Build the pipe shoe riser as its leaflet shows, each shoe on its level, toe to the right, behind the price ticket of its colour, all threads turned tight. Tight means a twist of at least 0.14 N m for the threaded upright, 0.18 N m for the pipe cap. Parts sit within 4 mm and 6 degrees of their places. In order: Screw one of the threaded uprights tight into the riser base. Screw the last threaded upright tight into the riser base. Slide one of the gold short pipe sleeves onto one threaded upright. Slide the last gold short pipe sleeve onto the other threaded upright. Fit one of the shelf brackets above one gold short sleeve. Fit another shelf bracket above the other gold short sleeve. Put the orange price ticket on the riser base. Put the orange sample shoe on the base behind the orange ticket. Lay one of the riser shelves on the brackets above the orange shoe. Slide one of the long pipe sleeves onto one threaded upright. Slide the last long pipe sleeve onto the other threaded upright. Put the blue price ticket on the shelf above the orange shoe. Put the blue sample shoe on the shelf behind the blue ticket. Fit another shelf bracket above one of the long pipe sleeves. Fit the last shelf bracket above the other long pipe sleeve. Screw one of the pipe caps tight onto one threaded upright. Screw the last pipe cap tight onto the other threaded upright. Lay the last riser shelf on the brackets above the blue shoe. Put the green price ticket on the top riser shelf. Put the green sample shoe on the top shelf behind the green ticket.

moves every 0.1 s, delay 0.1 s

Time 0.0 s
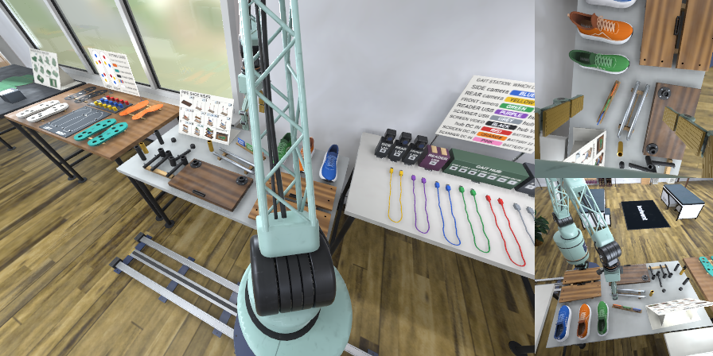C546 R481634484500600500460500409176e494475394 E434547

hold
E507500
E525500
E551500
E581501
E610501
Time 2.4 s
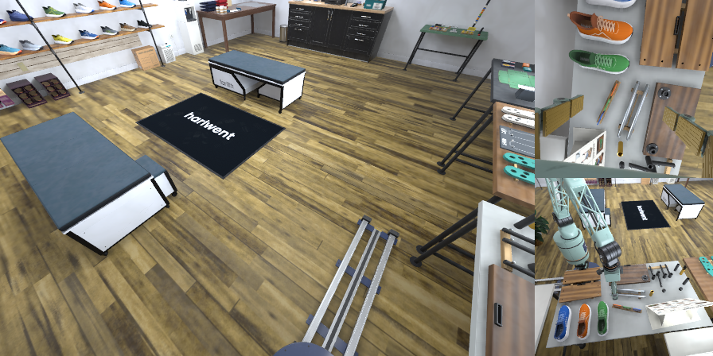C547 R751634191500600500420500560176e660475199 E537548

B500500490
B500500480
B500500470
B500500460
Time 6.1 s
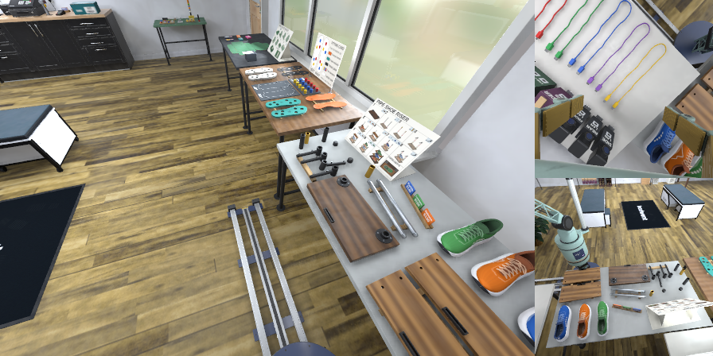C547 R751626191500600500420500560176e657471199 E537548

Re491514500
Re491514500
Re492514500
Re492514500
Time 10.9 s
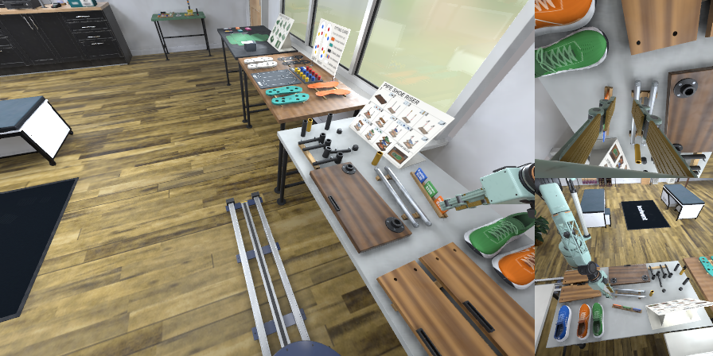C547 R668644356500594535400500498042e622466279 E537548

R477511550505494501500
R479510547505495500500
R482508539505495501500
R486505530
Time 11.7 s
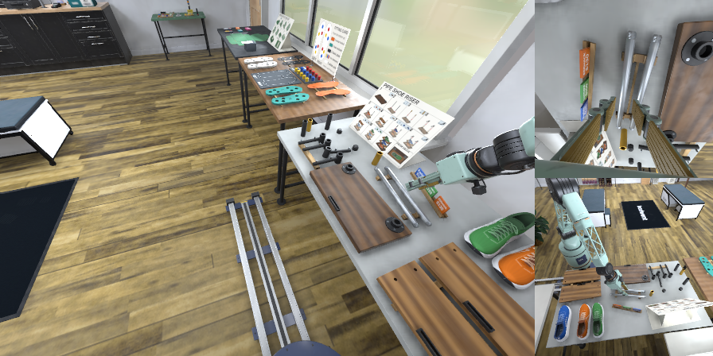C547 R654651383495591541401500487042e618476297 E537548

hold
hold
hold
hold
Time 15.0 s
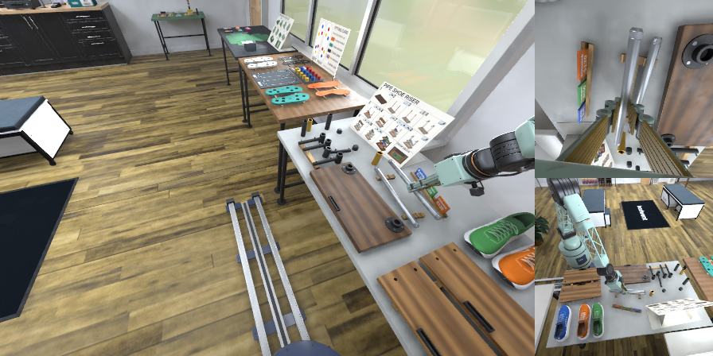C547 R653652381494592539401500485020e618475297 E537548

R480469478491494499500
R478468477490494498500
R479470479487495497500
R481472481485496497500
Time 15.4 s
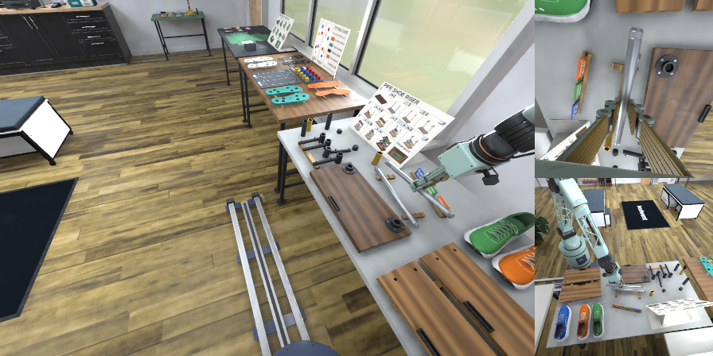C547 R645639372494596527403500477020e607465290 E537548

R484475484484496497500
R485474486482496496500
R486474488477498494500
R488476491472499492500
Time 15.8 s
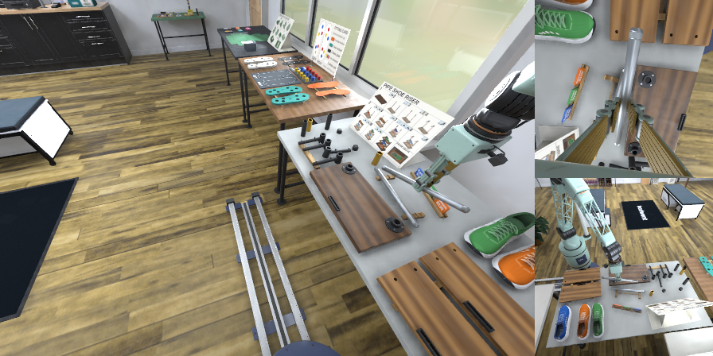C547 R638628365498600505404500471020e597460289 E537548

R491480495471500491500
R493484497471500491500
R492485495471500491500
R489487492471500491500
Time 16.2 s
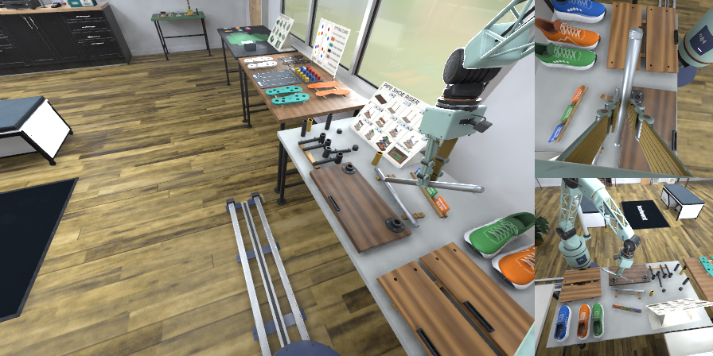C547 R634619362510594466404500471020e589468304 E537548

R486488489471500491500
R485490486471500491500
R483491483471499492500
R483493483474499493500
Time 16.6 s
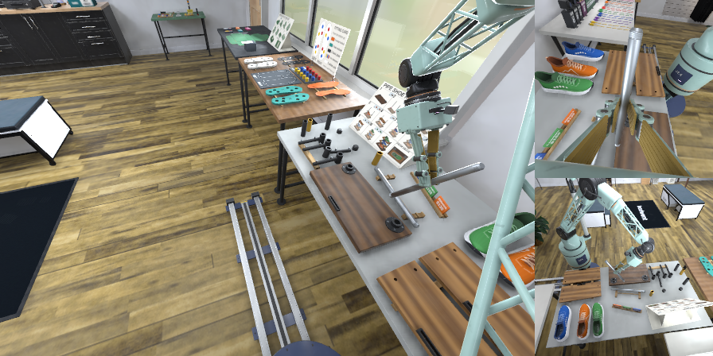C547 R629613358521571433404501471020e584483323 E537548

R486495485479499495500
R489496489485500496500
R492498492490501498500
R495498495494500499500
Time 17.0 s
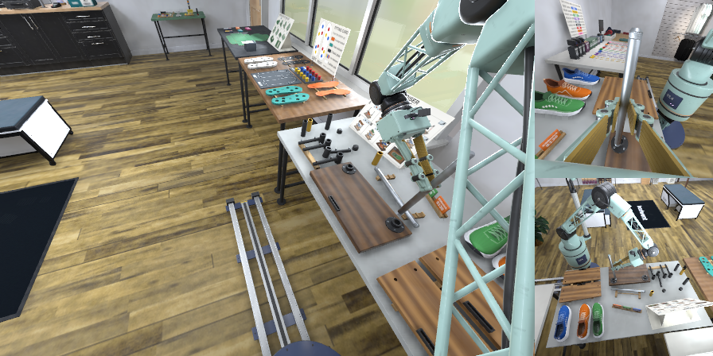C547 R624611351527547416405501469020e580495335 E537548

hold
hold
hold
hold
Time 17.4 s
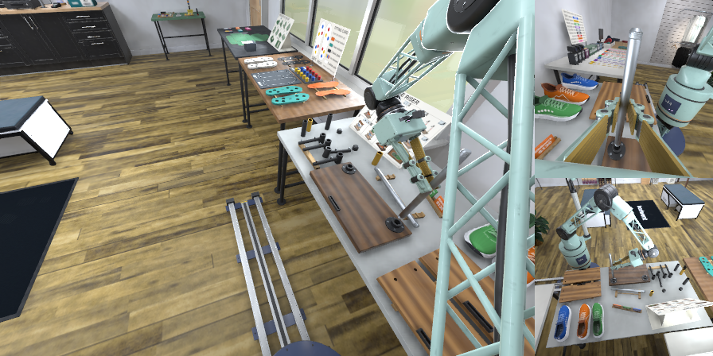C547 R623610350528542414405500469020e579497336 E537548

hold
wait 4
R500500500499501500500
R500501500498501499500
R500502500497500499500
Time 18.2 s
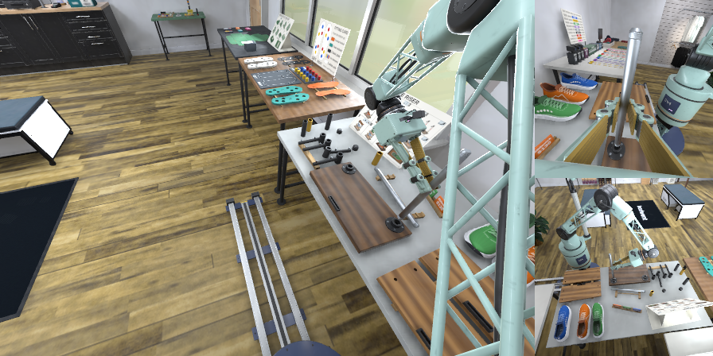C547 R623611350527542413405500470020e579497337 E537548

R499503501
R499503501
R499504501
R500504500
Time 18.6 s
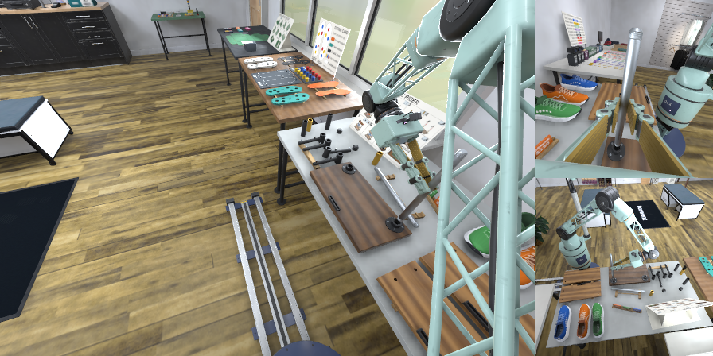C547 R623612351528540413405500470020e579500338 E537548

R500505500
R500505500
R500505500
R500505500
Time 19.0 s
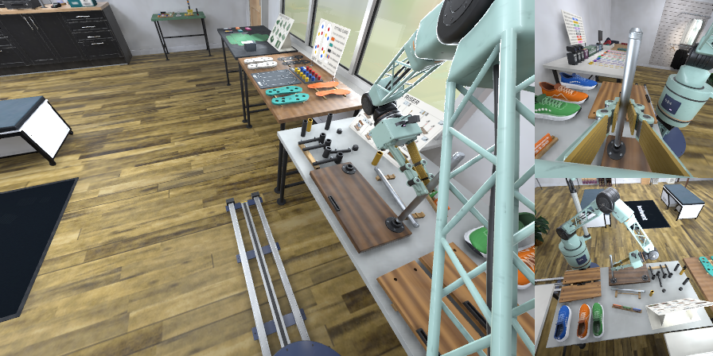C547 R623615351528540413405500470020e579501339 E537548

R500505500
R500505500
R500505500
R500504500
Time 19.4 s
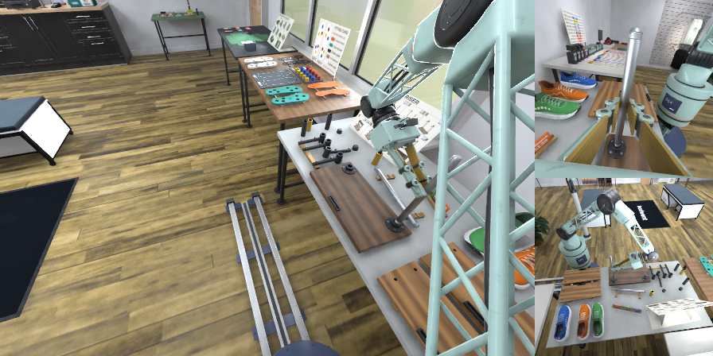C547 R623617350528540413405500470020e580502340 E537548

R500504501
R500505500
R500505500
R499505500
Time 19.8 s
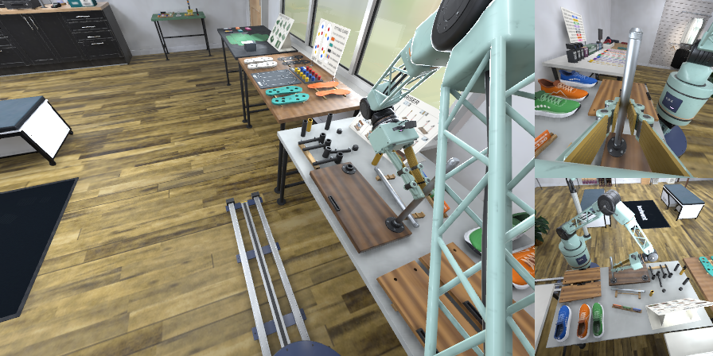C547 R623620350528540413405500470020e580504341 E537548

R499505501
R500499500
R499499501
hold
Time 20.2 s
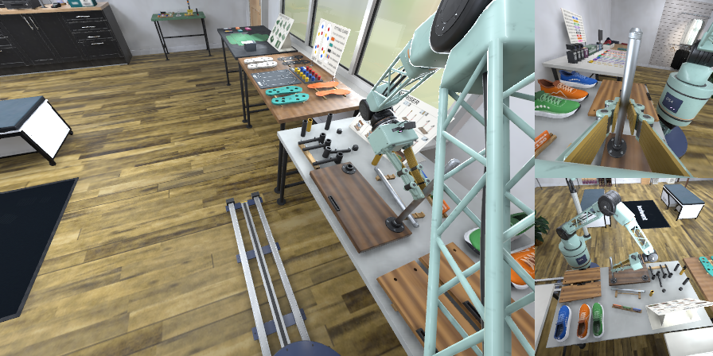C547 R623620350528539412405500470020e580504341 E537548

R499499501
hold
hold
R499500501500500500525
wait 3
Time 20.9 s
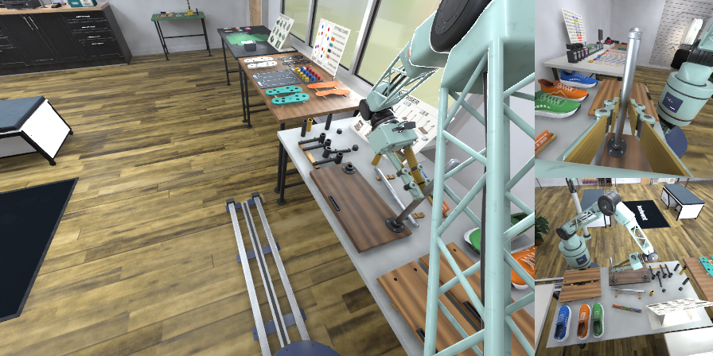C547 R623620351528540412405500470029e580504342 E537548

hold
hold
hold
hold
R497494509
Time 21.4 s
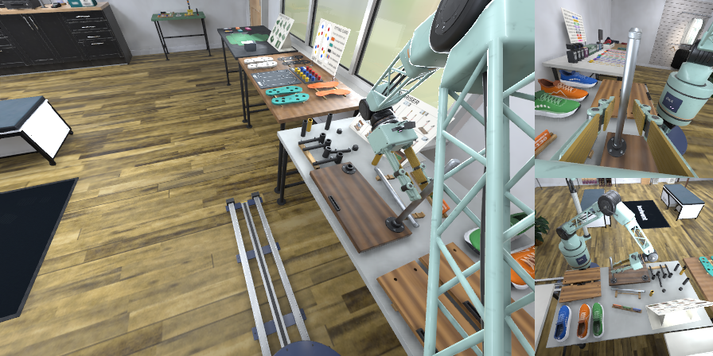C547 R622620351528540412405500470045e580504342 E537548

R494486519501500500500
R492477526503499501500
R493472524506497502500
R495469515510495504500
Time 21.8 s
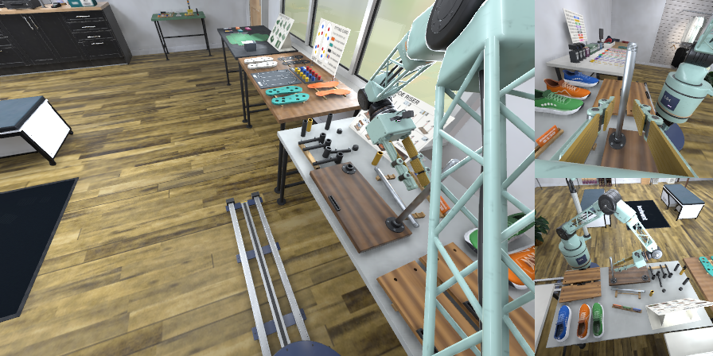C547 R620613358528543414405500469045e578504341 E537548

R498468505514493505500
R501468498517492506500
R501468498518492507500
R501468499517492508500
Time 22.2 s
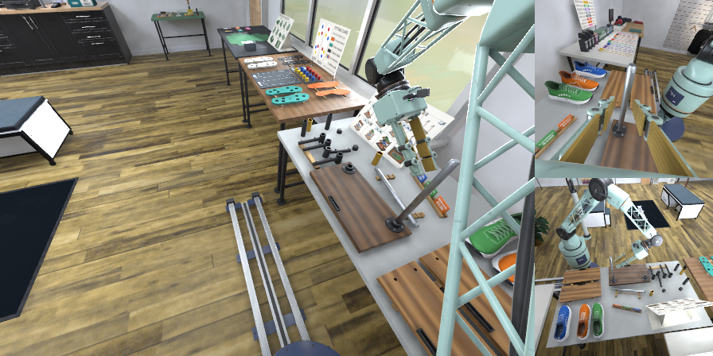C547 R619600361532561427409500459045e573486329 E537548

R501468499517492508500
R500469498517492509500
R501471497516492509500
R501473496516492510500
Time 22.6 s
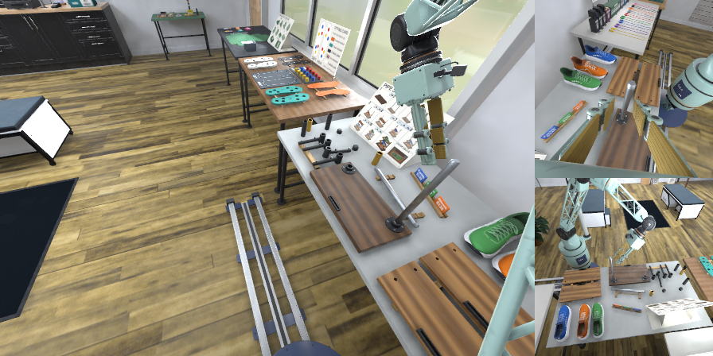C547 R620587360531579448414500448045e571465306 E537548

R502476495516492511500
R502479493515492511500
R503482492515492511500
R503486489515492512500
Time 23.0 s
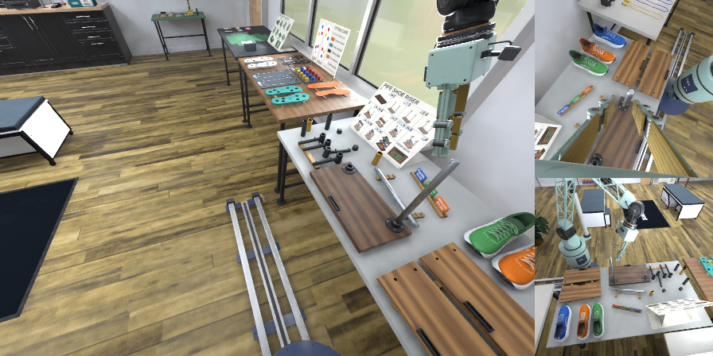C547 R620578358524592469421500438045e570451284 E537548

R504489486514493512500
R505496485513493512500
R505500485512493512500
R505503486510494510500
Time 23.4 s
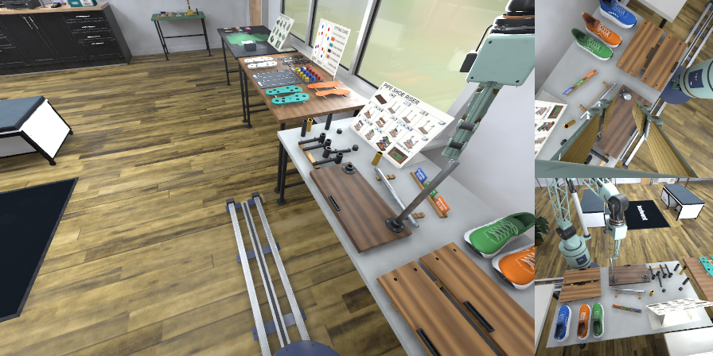C547 R622574352510599490429500430045e571442264 E537548

R503504488507496507500
R502504491504498505500
R502503495503499503500
R501502498
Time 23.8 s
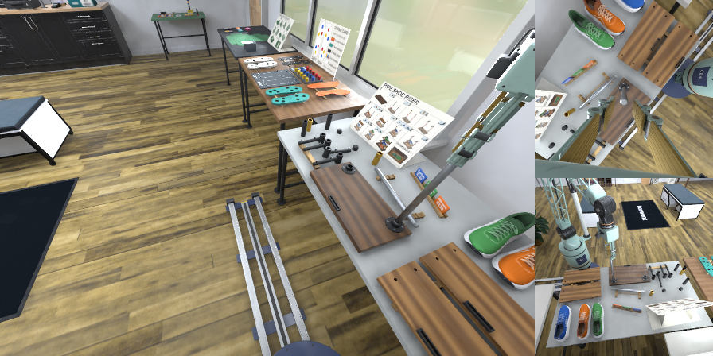C547 R623576348500600499433500426045e573439255 E537548

R500500499
hold
hold
hold
hold
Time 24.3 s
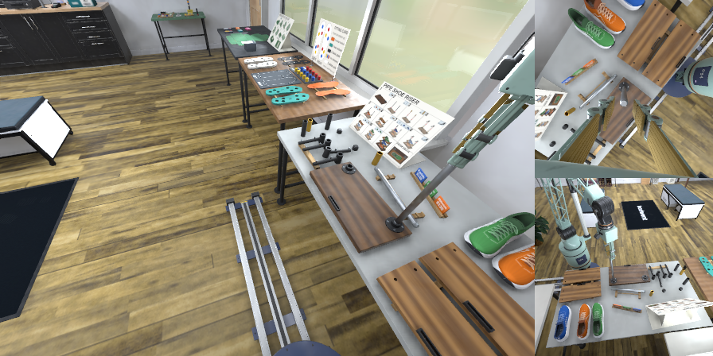C547 R624576347500600500433500426045e573439254 E537548

hold
R500509500
R500518500
R500522500
R500518499
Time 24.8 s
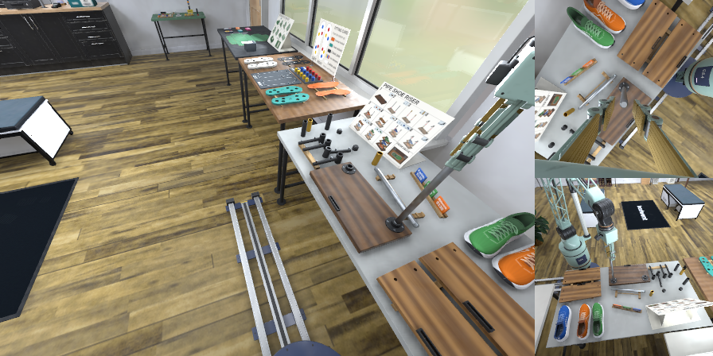C547 R624580347500600500433500426045e574440255 E537548

R500513499
R500509500500500500500
hold
R500501500
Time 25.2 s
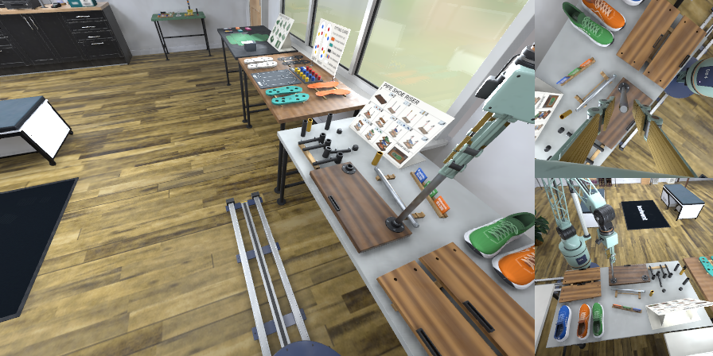C547 R624586347500600500433500426045e576441258 E537548

R500500500500500500460
R500500500500500500460
R500500500500500500460
R500500500500500500460
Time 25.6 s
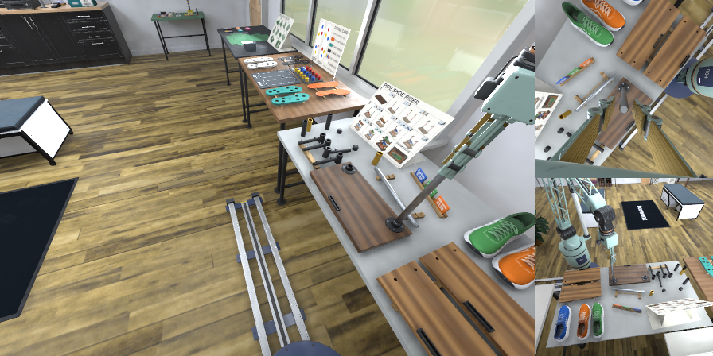C547 R624586347500600500433500426040e576441258 E537548

R500500500
hold
R500500500500502500500
R500500500500517500500
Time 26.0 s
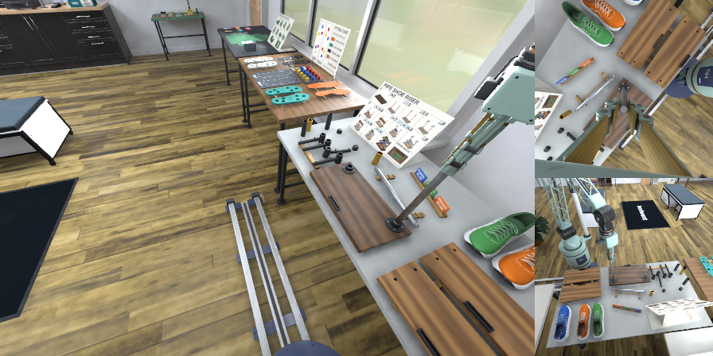C547 R624586347500600500433500426020e576441258 E537548

R500500500500533500500
R500500500500541500500
R500500500500542500500
R499500500500542500500
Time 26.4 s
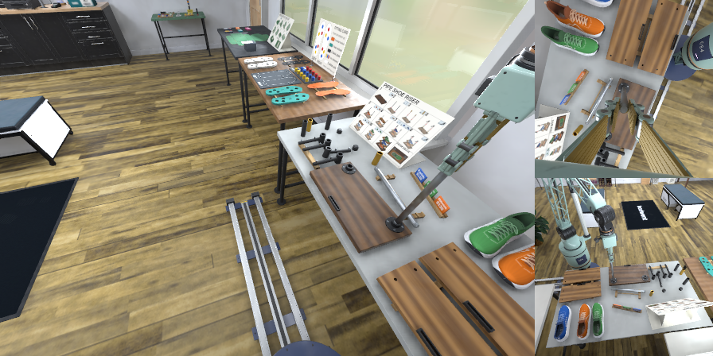C547 R624586347500600500409500458020e576441258 E537548

R499500500500541500500
R499500500500542500500
R500500499500542500500
R499500500500542500500
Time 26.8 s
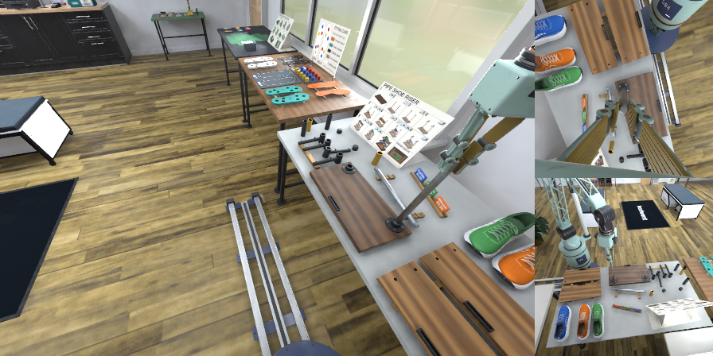C547 R624586347500600500402500518020e576441258 E537548

R499500500500542500500
R499500500500541500500
R499500500500541500500
R499500500500542500500
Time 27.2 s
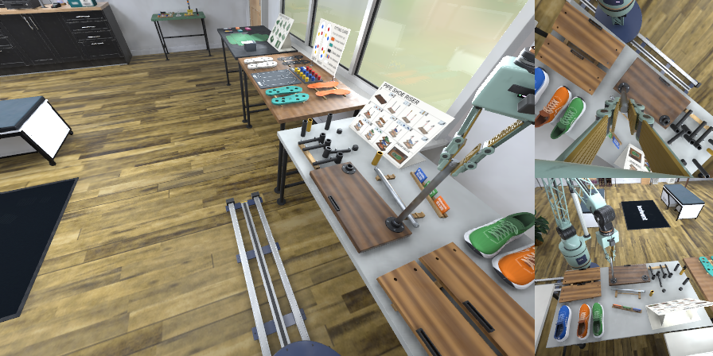C547 R624586347500600500431500572020e576441258 E537548

R499500500500542500500
R499500500500542500500
R499500500500542500500
R499500500500542500500
